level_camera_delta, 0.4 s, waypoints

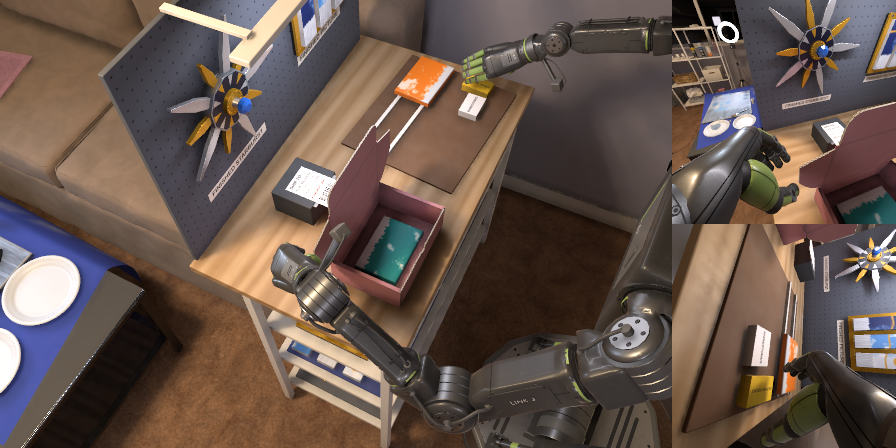R 322 1147 1199, -21 77 60, -94 2 -35, 88, tips 15 -3 126, 21 99 126, 4 101 125, -13 101 121, -28 101 104. L -113 1003 573, 24 84 49, 89 2 -46, 30, tips 15 -24 125, 21 -70 125, 4 -69 125, -12 -70 122, -27 -72 109. Base. Camera 1222, -5 84 54, 100 6 0

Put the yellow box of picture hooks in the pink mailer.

R495503497500527500484t500506500i500498500m500497500l500500500 L500500500500499500499t500499500i500500500m500500500r500500500l500500500 B500500500
